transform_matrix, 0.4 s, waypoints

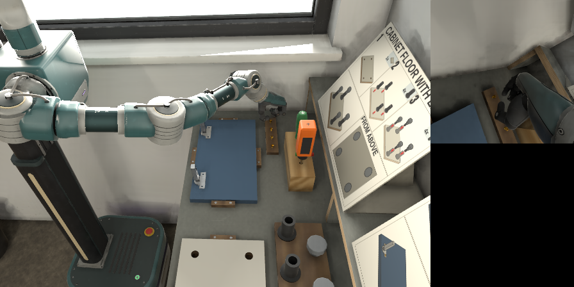R 667 224 40, 7 -10 -99, 80 61 -1, 6, tips 17 32 106, 18 62 107, 6 43 74, -10 40 66, -22 39 59. Base. Camera 608 -721 851, -11 70 -70, 99 10 -6
matrix: -0.602 0.795 0.066 0.667 0.789 0.606 -0.100 0.224 -0.120 -0.008 -0.993 0.040; gripper: 0.006; thumb: 0.017 0.032 0.106; index: 0.018 0.062 0.107; middle: 0.006 0.043 0.074; ring: -0.010 0.040 0.066; little: -0.022 0.039 0.059
base: 0.000 0.000 0.000

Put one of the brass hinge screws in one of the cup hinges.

matrix: -0.659 0.750 0.067 0.672 0.745 0.662 -0.082 0.234 -0.106 -0.004 -0.994 0.026; index: 0.018 0.062 0.108; middle: 0.006 0.044 0.074; little: -0.021 0.039 0.059
